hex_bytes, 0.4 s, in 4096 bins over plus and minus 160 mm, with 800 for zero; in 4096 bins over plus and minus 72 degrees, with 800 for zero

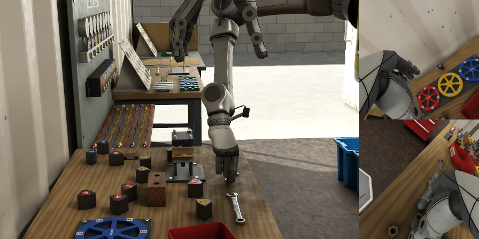R 125 492 1233, 0 100 0, 9 0 -100, 11, tips 17 32 122, 18 70 124, 7 47 80, -11 44 71. L 60 83 730, 0 100 0, 100 0 2, 104, tips 9 10 133, 25 -112 135, 6 -113 135, -11 -113 131. Base. Camera 1349, 0 25 97, 100 2 0

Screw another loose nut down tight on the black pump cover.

800800800800800800FF481185E80281079A804800800800800800800800800800800800800000800800800800800800800800800800800800800800800
